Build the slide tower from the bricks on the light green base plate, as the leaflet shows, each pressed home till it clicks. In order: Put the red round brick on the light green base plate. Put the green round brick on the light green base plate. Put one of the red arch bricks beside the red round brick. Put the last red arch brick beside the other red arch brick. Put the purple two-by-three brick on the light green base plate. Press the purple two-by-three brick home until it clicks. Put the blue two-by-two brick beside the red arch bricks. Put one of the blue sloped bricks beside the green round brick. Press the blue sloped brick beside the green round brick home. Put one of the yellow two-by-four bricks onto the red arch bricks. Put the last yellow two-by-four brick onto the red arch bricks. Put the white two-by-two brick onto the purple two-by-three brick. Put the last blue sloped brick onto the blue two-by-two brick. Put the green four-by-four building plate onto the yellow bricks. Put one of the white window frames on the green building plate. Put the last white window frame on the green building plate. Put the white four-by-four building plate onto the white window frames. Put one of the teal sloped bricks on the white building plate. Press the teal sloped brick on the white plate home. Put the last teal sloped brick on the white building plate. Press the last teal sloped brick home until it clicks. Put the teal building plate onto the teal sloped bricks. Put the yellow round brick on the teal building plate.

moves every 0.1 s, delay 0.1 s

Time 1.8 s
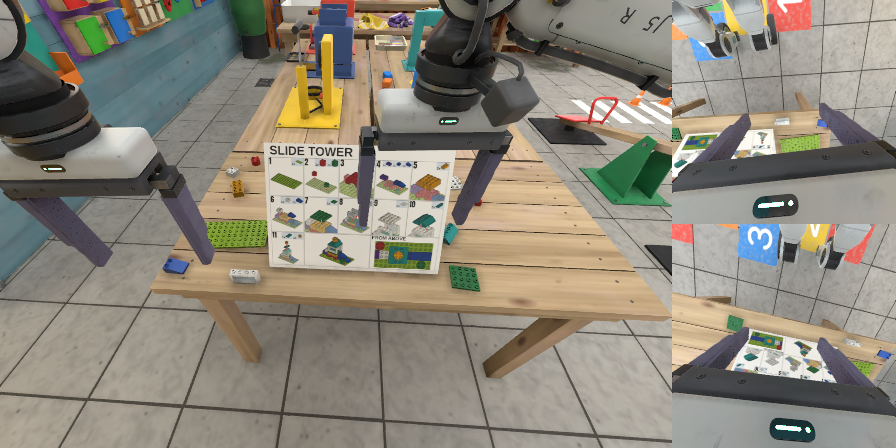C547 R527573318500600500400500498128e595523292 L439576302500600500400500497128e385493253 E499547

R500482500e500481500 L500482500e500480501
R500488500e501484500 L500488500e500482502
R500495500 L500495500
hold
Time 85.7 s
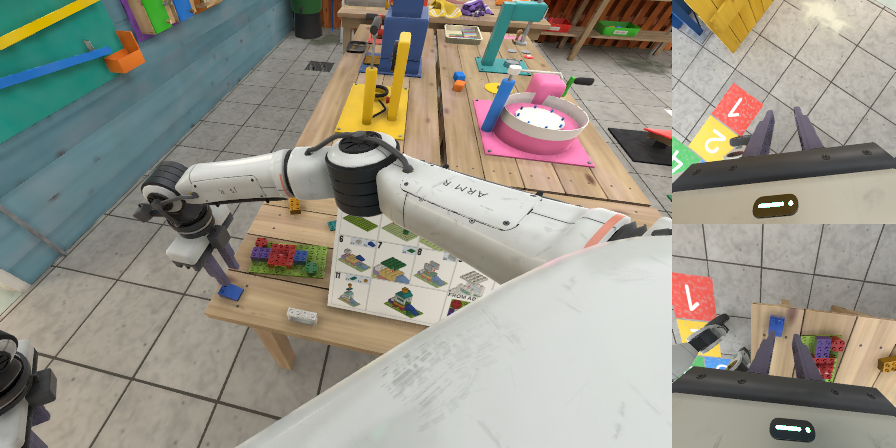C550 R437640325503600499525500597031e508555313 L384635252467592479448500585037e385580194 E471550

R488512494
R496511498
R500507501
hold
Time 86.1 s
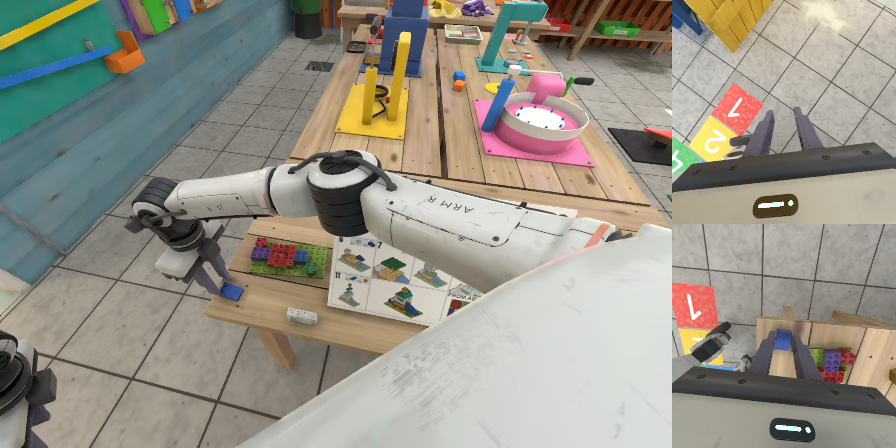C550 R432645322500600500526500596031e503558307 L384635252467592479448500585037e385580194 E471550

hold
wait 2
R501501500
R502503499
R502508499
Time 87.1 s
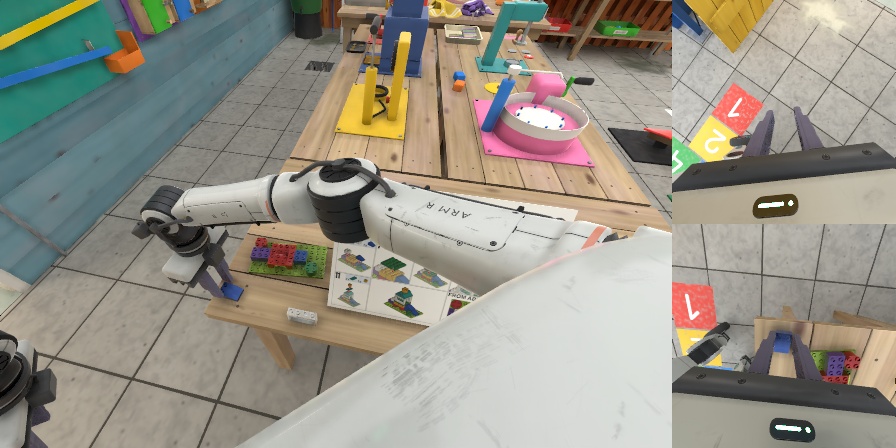C550 R433649322500600500526500596031e503560307 L384635252467592479448500585037e385580194 E471550

hold
hold
R501500500500500500468
hold
hold
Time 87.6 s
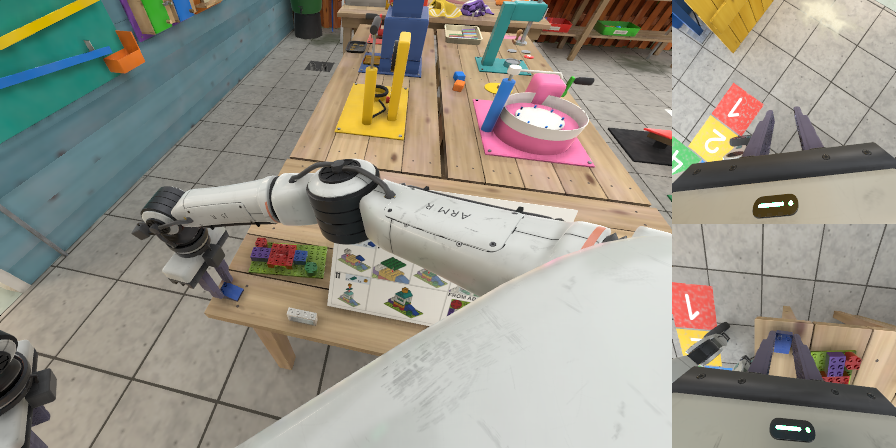C550 R433649322500600500526500596031e503560306 L384635252467592479448500585037e385580194 E471550

hold
hold
hold
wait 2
R506490503500499500500
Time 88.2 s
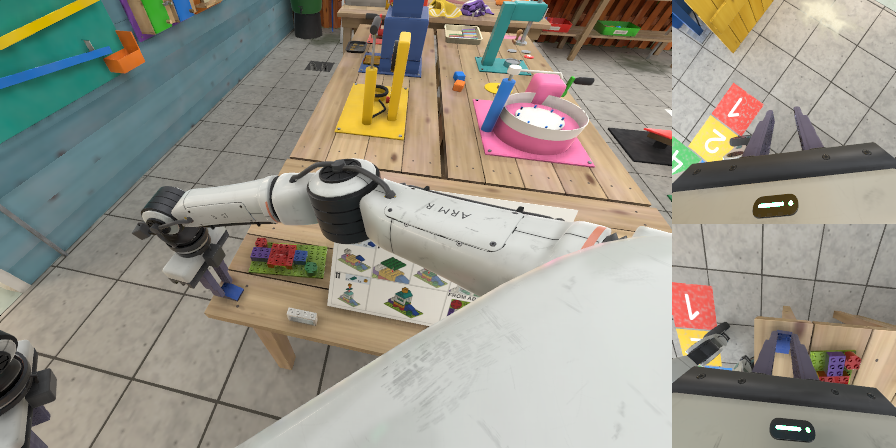C550 R433649322500600500526500596024e503560307 L384635252467592479448500585037e385580194 E471550

R515480507500498500500
R530478513500497500500
R543481518499496500500
R549485521499496500500
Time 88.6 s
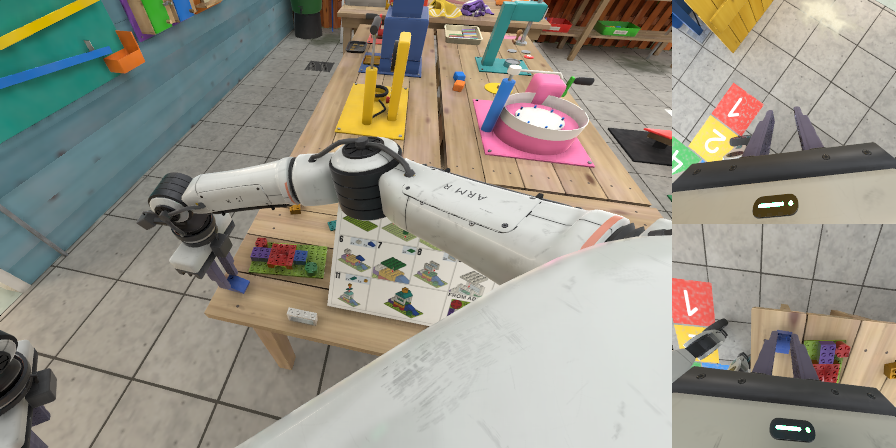C550 R440643325500600501524499597024e512557315 L384635252467592479448500585037e385580194 E471550

R550488521499495499500
R550490521499495499500
R550493521499495499500
R547496520500495499500
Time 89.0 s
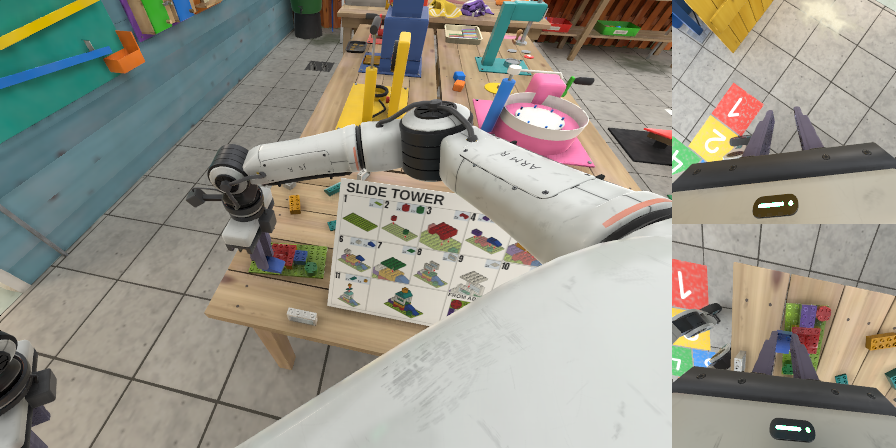C550 R461637335499600500517500599024e534552327 L384635252467592479448500585037e385580194 E471550

R542499518500496499500
R533504514500497500500
R524508510500498500500
R513511505
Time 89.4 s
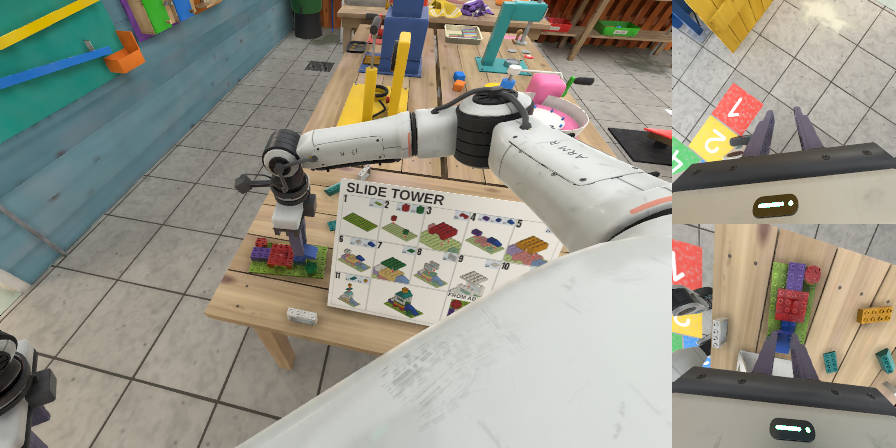C550 R479636342499600500510500599024e552551330 L384635252467592479448500585037e385580194 E471550

R504510502
R500507500500500499500
hold
R500500500
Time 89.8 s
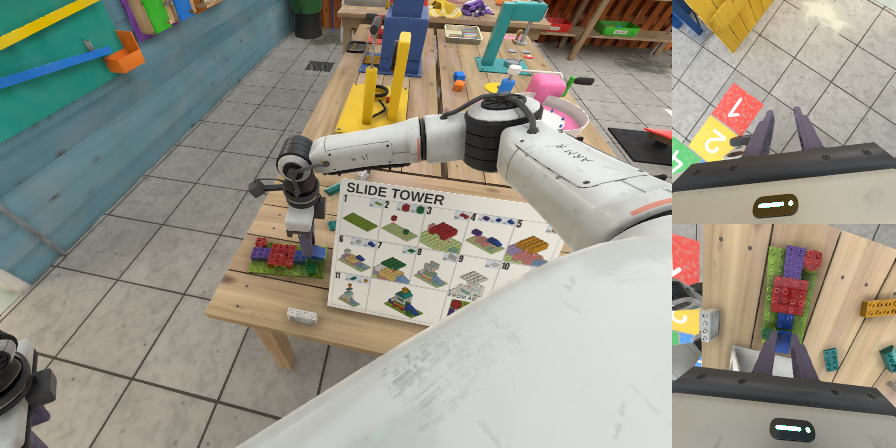C550 R483640344500600500510500600024e554552330 L384635252467592479448500585037e385580194 E471550

hold
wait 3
R501501501500499500500
R501504501500498500500
R501511500500498500500
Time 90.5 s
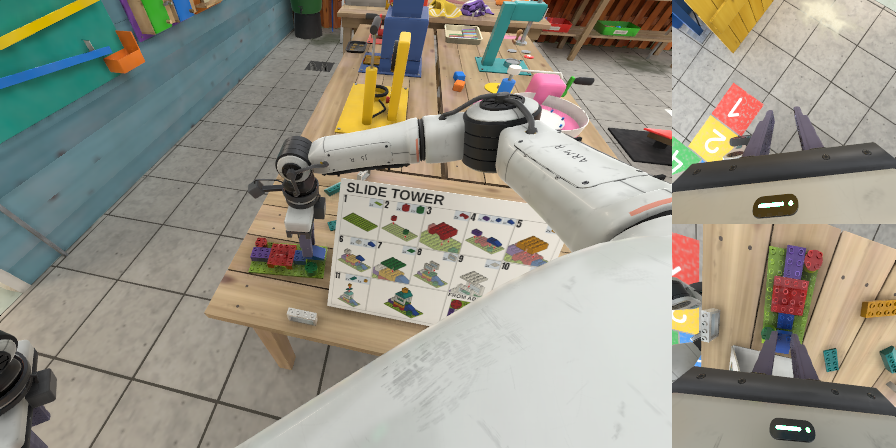C550 R483640344500600500509500600024e554552330 L384635252467592479448500585037e385580194 E471550

R500515500
R499512500
R498507499
R499505499
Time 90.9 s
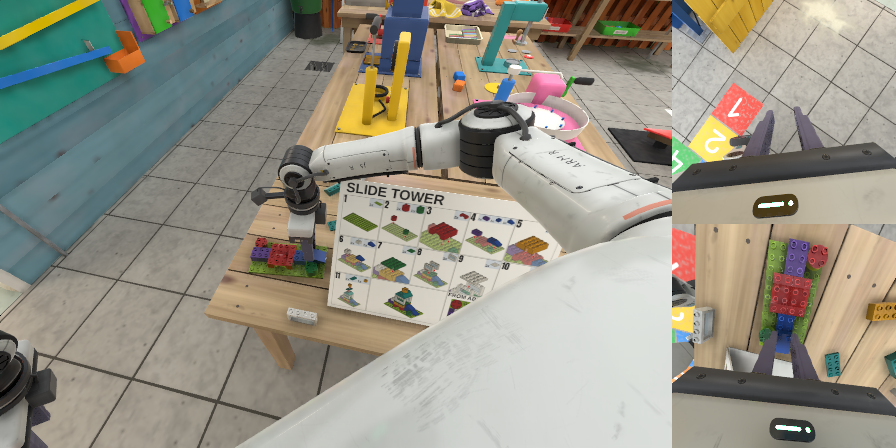C550 R483645344500600500507500600024e553555329 L384635252467592479448500585037e385580194 E471550

R500504500
hold
hold
R500501500500500500510
R500501500500500500506
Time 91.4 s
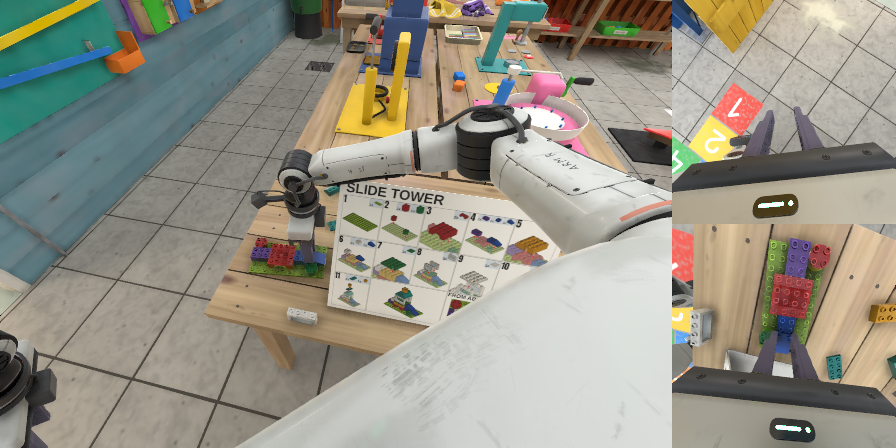C550 R483647344500600500507500600024e552555329 L384635252467592479448500585037e385580194 E471550

hold
hold
hold
hold
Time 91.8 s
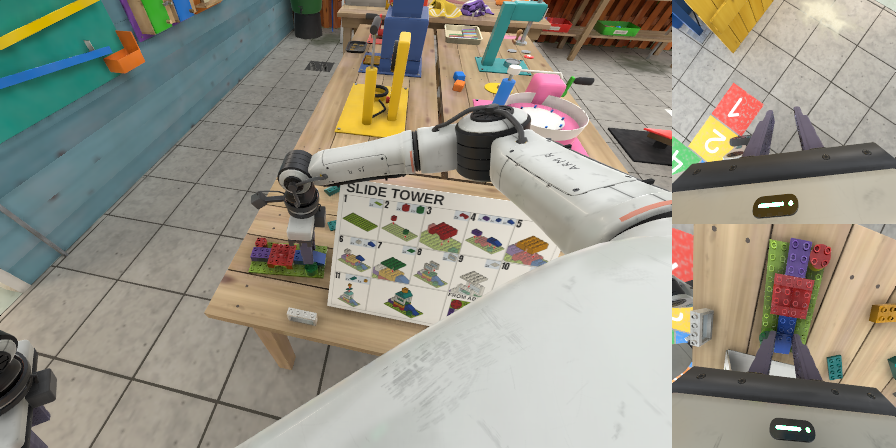C550 R483647344500600500507500600030e552556329 L384635252467592479448500585037e385580194 E471550

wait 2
R500494500
R501488500500500499477
R506490500499500494500
R513497499499500488500
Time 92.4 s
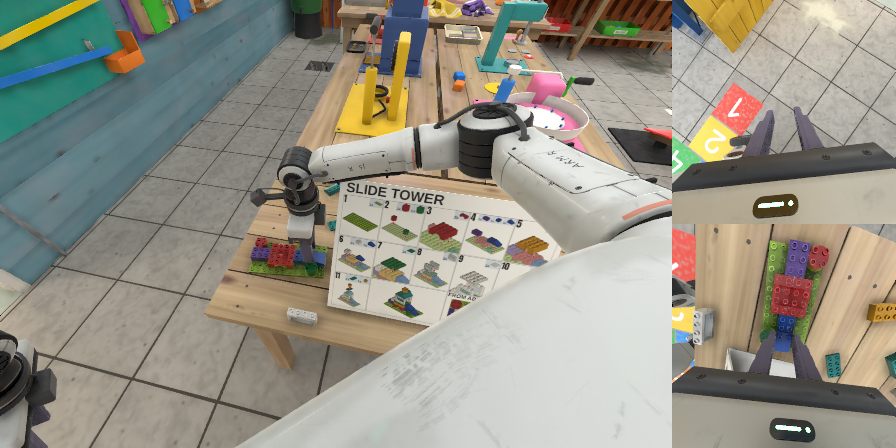C550 R483644344501600500507500600030e552554329 L384635252467592479448500585037e385580194 E471550

R515499499499500485500
R514498499499500485500
R509499499499500490500
hold
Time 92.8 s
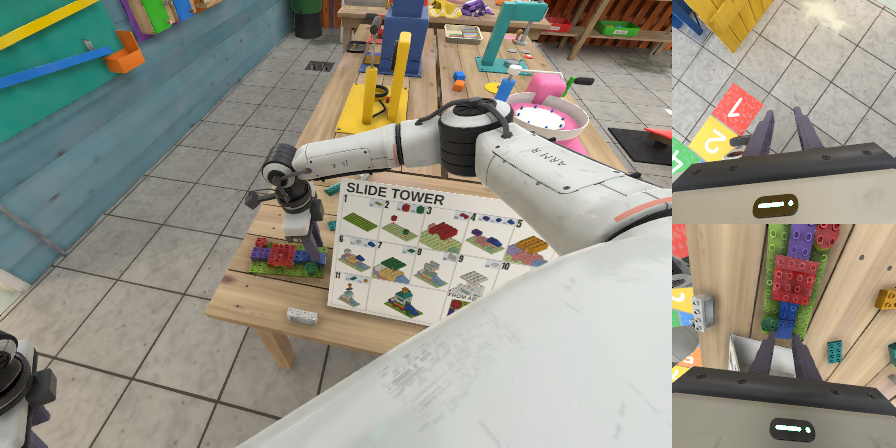C550 R489643343520598498507500600030e544553329 L384635252467592479448500585037e385580194 E471550

hold
R500500500500500500490
hold
R500501500
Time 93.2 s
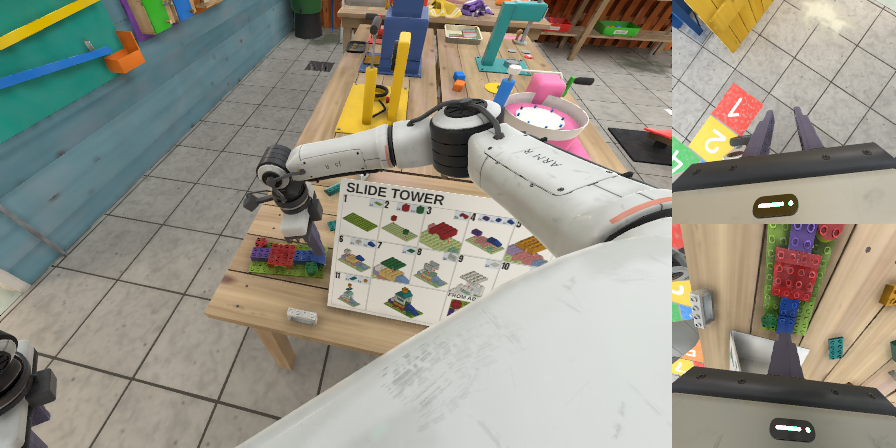C550 R490643343524597498507500600000e543553329 L384635252467592479448500585037e385580194 E471550

R500508500
R500516500
R502520499
R504518498
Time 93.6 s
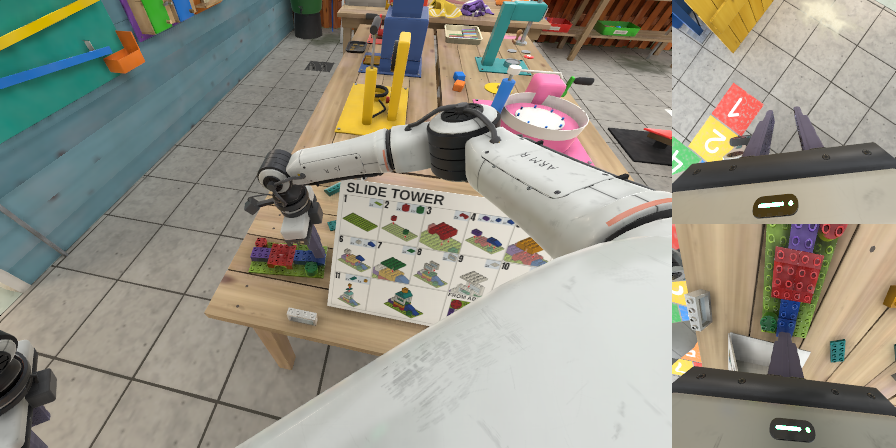C550 R490647343524597498507500600000e542555328 L384635252467592479448500585037e385580194 E471550

R504516497
hold
hold
hold
